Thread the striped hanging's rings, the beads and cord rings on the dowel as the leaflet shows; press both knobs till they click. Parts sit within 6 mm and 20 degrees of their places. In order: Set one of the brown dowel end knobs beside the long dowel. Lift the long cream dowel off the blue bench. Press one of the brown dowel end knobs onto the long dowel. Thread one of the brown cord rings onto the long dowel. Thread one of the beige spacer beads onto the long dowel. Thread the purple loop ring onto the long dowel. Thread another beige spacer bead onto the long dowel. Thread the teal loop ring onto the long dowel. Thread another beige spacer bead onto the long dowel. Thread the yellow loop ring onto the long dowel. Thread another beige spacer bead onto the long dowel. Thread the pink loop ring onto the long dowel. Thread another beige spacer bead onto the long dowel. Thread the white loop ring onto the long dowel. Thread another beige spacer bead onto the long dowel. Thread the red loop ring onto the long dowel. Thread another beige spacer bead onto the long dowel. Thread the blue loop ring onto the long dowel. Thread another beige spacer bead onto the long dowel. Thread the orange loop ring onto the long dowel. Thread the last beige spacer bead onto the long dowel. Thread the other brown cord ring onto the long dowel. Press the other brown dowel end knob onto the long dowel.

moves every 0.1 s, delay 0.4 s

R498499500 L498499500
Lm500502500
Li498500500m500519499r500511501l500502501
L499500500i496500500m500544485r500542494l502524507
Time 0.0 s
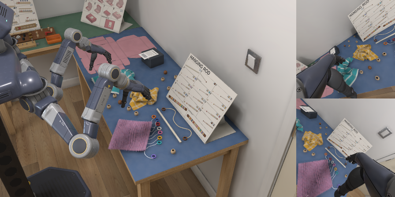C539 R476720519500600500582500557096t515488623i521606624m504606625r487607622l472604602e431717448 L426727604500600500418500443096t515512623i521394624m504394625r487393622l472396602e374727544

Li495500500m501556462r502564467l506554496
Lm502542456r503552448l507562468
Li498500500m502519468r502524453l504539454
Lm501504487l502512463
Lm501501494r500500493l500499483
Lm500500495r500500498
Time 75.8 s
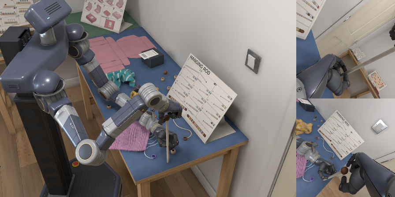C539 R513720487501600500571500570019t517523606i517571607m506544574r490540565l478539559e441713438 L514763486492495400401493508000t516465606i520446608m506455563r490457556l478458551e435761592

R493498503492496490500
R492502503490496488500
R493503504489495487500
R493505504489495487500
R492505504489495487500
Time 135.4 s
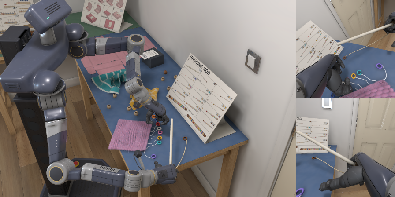C539 R513778464522577559596471501036t560487615i520542564m505533587r491537559l485524569e401752447 L500767526499600494401499514020t517478607i517429608m506456574r490460566l479461559e475702611

R468512482493497508500
R470511482494497508500e486493493
R471511484494497507500e487492493
R476508487495498506500
R484505491496499504500
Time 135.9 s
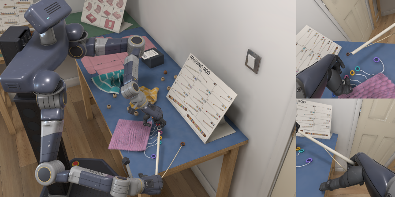C539 R495786453509587549599485508036t560487615i521542563m505533587r490537559l485524569e391750444 L498768526500600501402500518020t517478607i517429608m506456574r490460566l479461559e475701608

R491503496498499502500
hold
hold
hold
hold
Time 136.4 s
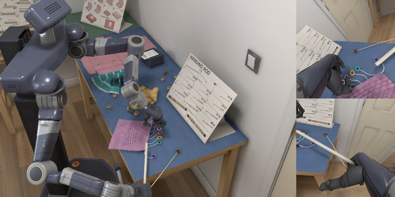C539 R485790446499591542599495512036t560487615i521542562m505533587r490537559l485524569e386748442 L499768526500600500402500518020t517478607i517429608m506456574r490460566l479461559e475701608

hold
hold
hold
R500499501
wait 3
R499498506499493500500 L498503491502507498500
R499497510499487499500 L497508481504514497500
R500498510499487499500 L497510477504517497500
R500498508500490499500 L497510477504517497500e501498483
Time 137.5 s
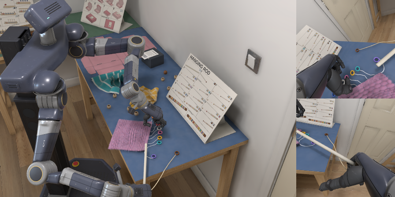C539 R485791446499591542599495512036t560487615i521542562m505533587r490537559l485524569e386748442 L499768526500600500402500518020t517478607i517429608m506456574r490460566l479461559e475701608

R499498505500494499500 L496510478504517496500
L496509479504517496500
L496509479504516497500
L497510478505516497500
L497510478504517497500
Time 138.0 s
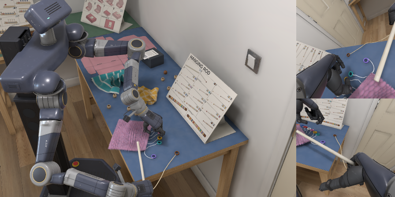C539 R484790450493591541595494531036t560487615i521542562m505533587r490537559l485524569e390746440 L498774514507599508411503546020t517478607i517429608m506456574r490460566l479461559e476701599

L496509479504517497500e498499482
L496508480504515496500
L497507482503513497500
L497506487502510498500
L498504492501507498500
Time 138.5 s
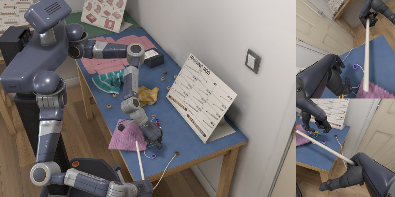C539 R484790450493591541595494531036t560487615i521542562m505533587r490537559l485524569e390747440 L497779502516598513430501572020t517478607i517429608m506456574r490460566l479461559e475702589

L499501497501504499500
hold
L499499500
hold
hold
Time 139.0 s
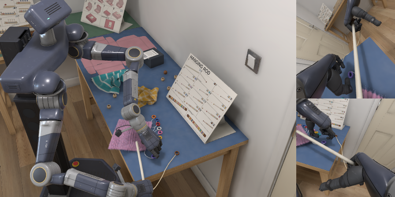C539 R484790450493591541595494531036t560487615i521542562m505533587r490537559l485524569e390747440 L497782495522596515443500582020t517478607i517429608m506456574r490460566l479461559e474703583

hold
L499503502499506500500
L500506503499511500500
L501509504500511500500e501501507
L501510504500508500500e500502504
L501511503500505500500e499505502
L502510502e499506500
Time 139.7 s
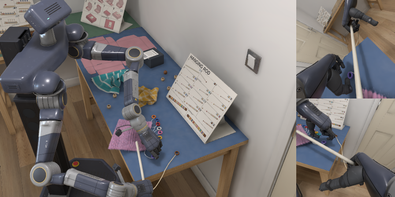C539 R484790450493591541595494531036t560487615i521542562m505533587r490537559l485524569e390747440 L497784495523597512451500587020t517478607i517429608m506456574r490460566l479461559e474704585

L502508502e499506499
L501505502e499505499
L500501501e500500499
L499500501
hold
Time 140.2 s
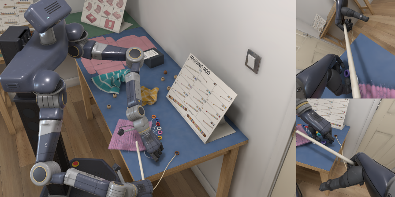C539 R484790450493591541595494531036t560487615i521542562m505533587r490537559l485524569e390746440 L498790496524597511458500591020t517478607i517429608m506456574r490460566l479461559e474706586

hold
hold
hold
hold
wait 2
Lt501495500i501505500
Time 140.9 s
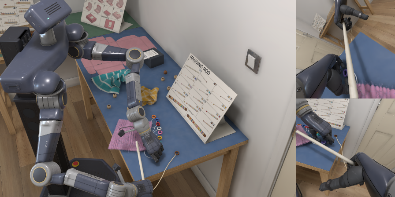C539 R484790450493591541595494531036t560487615i521542562m505533587r490537559l485524569e390747440 L498790496524597511458500591020t517478607i517429608m506456574r490460566l479461559e474706586

hold
Li501505500
Lt500498500i500505500
Lt500499500i500505500
Lt500498500i500505500
Li500503500
Lt500499499i500502499r500500499
Lt500498498i501503498m500500497r500500497l500500497
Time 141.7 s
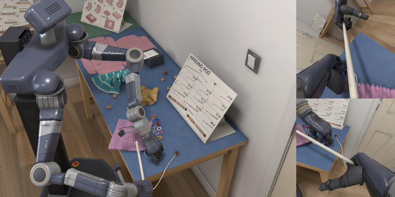C539 R484790450493591541595494531036t560487615i521542562m505533587r490537559l485524569e390747440 L498790496524597511458500591011t517472607i518436608m506456574r490460566l479461559e474706586

hold
L500499501t500496498i501505498m500500497r500500497
Lt500496499m500500497r500500497l501500498
Lm500500497l501499498
Lm500500497r500500497l500499498
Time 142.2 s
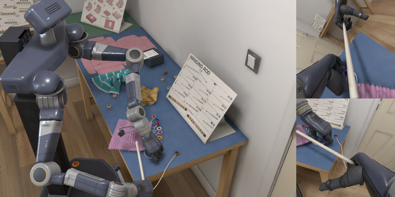C539 R484790450493591541595494531036t560487615i521542562m505533587r490537559l485524569e390747440 L498790496524597511458500591010t517472606i518437607m506456571r490460564l479460557e474706586

hold
L499495502m500500497r500499498l500500498
L499488502499500501500
L499482502499498502500
L498481503498496504500m500499499r500499498l500499499
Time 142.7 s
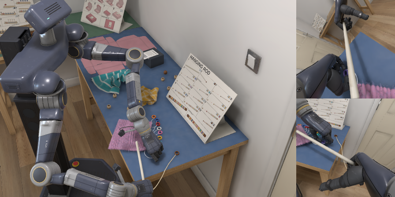C539 R484790450493591541595494531036t560487615i521542562m505533587r490537559l485524569e390747440 L498790496524597511458500591009t517471607i518437608m506456567r490460560l479459554e474706586

L497484505496493507500
L496489507495490509500
L496492508495488511500e501499511
L496494509494487512500e501500512
L496494508494487512500
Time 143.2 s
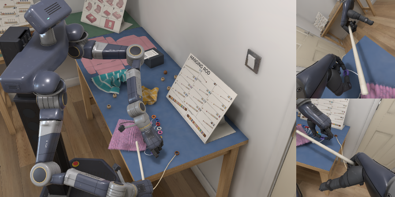C539 R484790450493591541595494531036t560487615i521542562m505533587r490537559l485524569e390747440 L497782497517598508453501588010t517471607i518437608m506455565r490459558l478459552e475703590

L495495509494488512500
L495494509494488512500
L496495509494487512500
L495495509494487512500
L495495509494488512500
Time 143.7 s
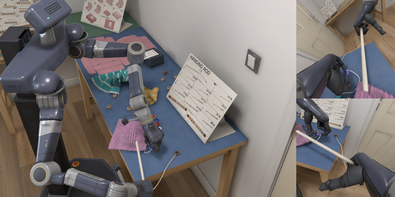C539 R484790450493591541595494531036t560487615i521542562m505533587r490537559l485524569e390746440 L495779501495600498434498575010t517471607i518437608m506455565r490459558l478459552e475704597

L496495508494488512500
L496496508494487512500e498505512
L497497507494487512500
L498499506495488511500
L499499504494488512500
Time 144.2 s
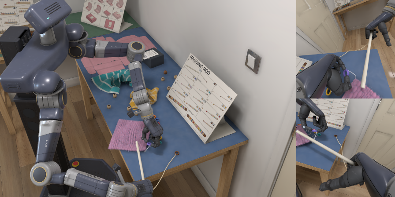C539 R484790450493591541595494531036t560487615i521542562m505533587r490537559l485524569e390746440 L492776505474595483419489558010t517471607i518437608m506455565r490459558l478459552e474708606

L499499504494487512500
L499500504494487512500
L499499504494488511500
L499499504494488511500e496508509
L498500504494487512500
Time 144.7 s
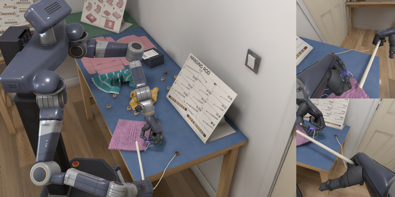C539 R484790450493591541595494531036t560487615i521542562m505533587r490537559l485524569e390746440 L491775506460585465411475539010t517471607i518437608m506455565r490459558l478459552e472713612

L498501503494487512500
L499500503494488512500
L499499504494488512500
R500499501 L498500504494487512500t501496497i500504499r500499500
R502499499499502500500 L497500504494487512500e493510509
